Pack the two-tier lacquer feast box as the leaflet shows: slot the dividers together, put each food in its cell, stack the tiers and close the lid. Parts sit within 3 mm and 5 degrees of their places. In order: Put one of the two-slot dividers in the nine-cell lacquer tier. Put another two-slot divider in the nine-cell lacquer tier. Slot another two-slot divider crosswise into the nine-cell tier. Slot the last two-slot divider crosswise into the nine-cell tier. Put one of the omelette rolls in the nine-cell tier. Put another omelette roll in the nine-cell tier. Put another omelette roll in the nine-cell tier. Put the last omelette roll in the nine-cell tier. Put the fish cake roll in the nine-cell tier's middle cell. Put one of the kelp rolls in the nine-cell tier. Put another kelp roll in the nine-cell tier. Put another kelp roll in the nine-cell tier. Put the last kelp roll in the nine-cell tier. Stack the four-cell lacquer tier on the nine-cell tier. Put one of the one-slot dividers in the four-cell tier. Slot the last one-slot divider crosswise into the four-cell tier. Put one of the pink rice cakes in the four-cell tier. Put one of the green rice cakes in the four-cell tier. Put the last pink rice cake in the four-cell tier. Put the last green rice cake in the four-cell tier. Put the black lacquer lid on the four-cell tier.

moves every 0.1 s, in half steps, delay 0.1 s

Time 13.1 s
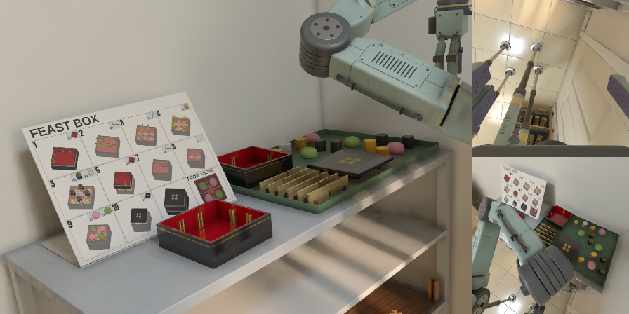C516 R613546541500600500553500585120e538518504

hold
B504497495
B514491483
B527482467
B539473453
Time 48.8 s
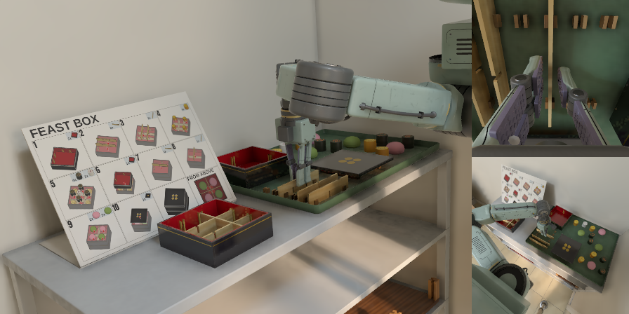C516 R527600556500600500430500572017e530533466

hold
R500500500500500500483
hold
hold
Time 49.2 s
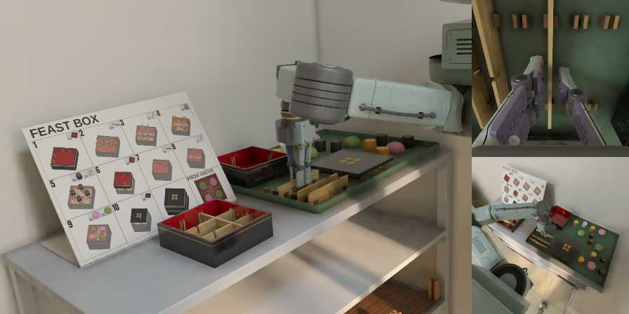C516 R527601556500600500430500572014e530533466

hold
hold
hold
hold
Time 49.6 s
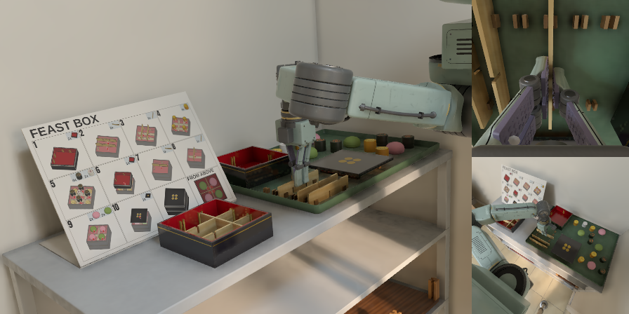C516 R527601556500600500430500572003e530533466

hold
hold
hold
R500486500
R500470500
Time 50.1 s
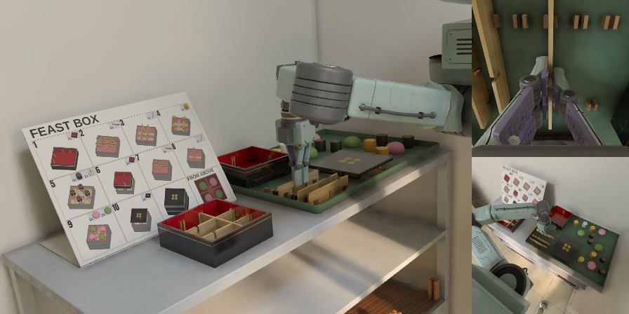C516 R527600556500600500430500572003e530533466

R500458500
R498452496500502500500e510476495
R484452481500516500500e516482481
R469458462502530498500
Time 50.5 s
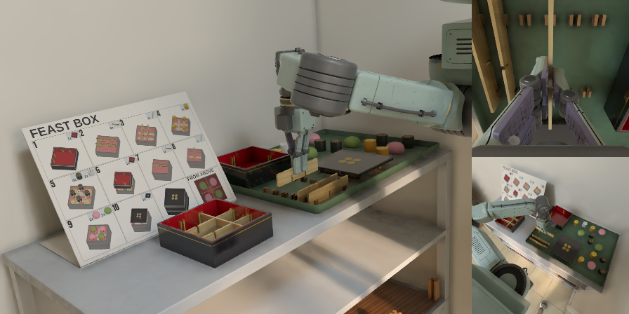C516 R526591555500600500432500573003e531530465

R458468449502538498500
R453476444500540498500
R453484442500540498500
R451486442500540498500e519522464
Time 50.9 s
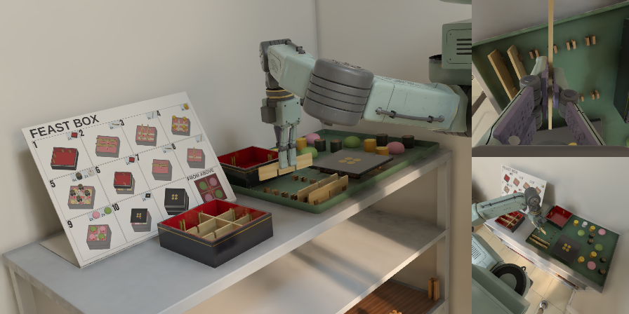C516 R518585545501600501454500589003e536532457

R449488442500538500500e519516468
R449490442500538500500e518516472
R451492440500540498500e518508476
R451492440500540498500e522486480
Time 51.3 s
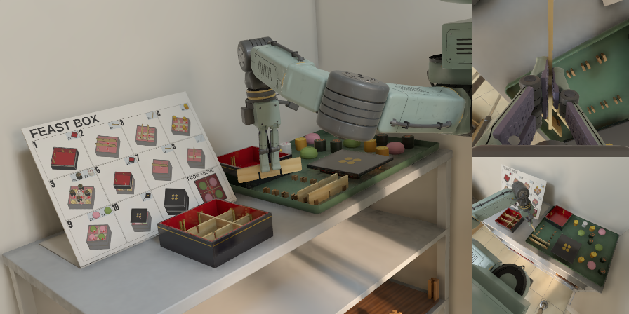C516 R507583533503600502480499598003e540537450

R451490440498540500500e521484482
R453490442498538500500e515494487
R453492442500538498500e517484489
R451492442500540498500e513482493
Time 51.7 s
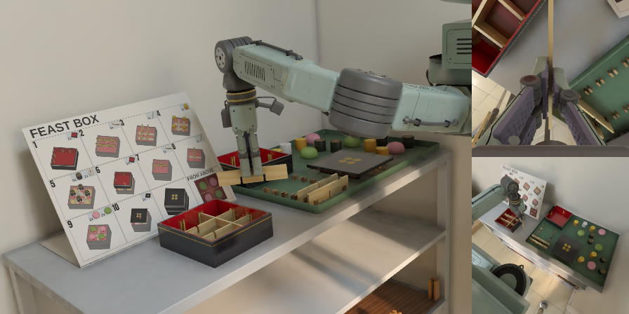C516 R497581520505600500508500600003e544536446

R449492440500540500500e508492495
R451494440498540500500e502506496
R451496442498538498500e500500500
R451496442498540498500e504480504
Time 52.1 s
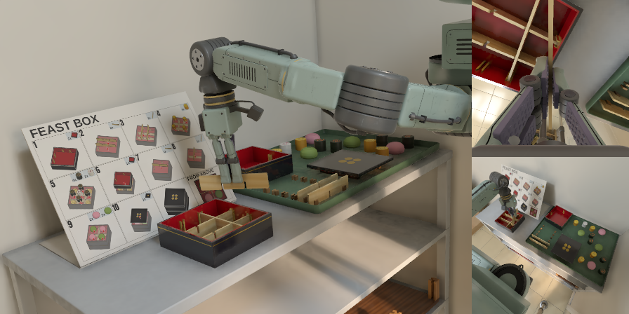C516 R487579508506600499536499593003e546534445

R451498440498540500500e502482504
R451500442498538500500e498498502
R453512446498538500500e492512503
R462526457498534500500e494518500
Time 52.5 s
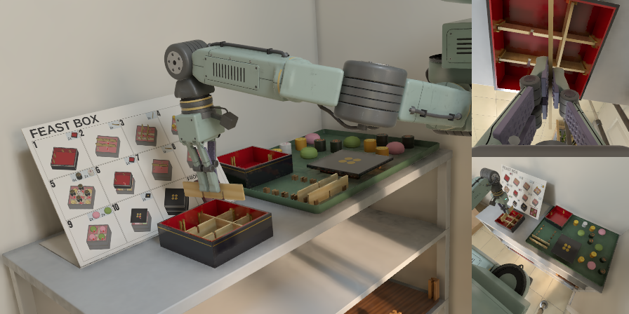C516 R476579495507600496561499580003e545532446

R478530476498522500500
R493526491
R500516500
hold
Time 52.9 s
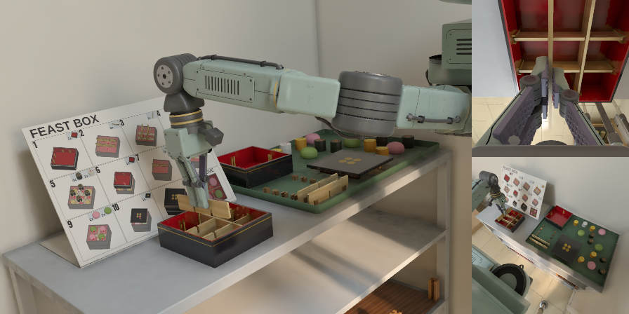C516 R473585490506600494571500571003e544536446

hold
R500500500
hold
R500506500
R500512500502498502500
R500518498
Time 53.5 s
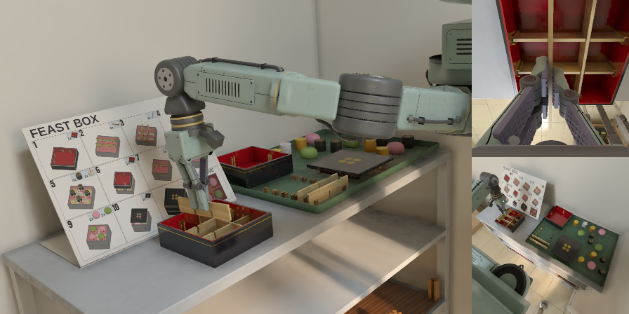C516 R473586491506600494570500571003e544536446

R500516498
R498512502
R496508504
R498508502504500506500
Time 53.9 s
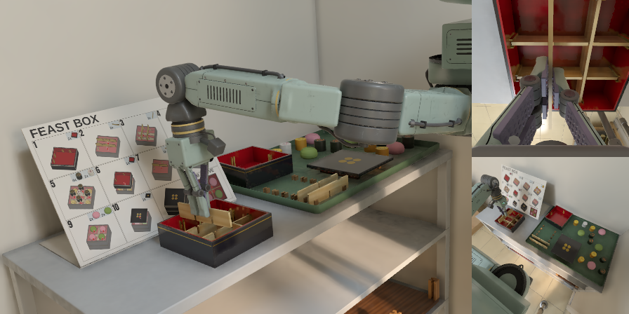C516 R472589491505600495570500572003e545538445

R502514500511500511500
R502520498511500509500e522514476
R502526498
R500532500
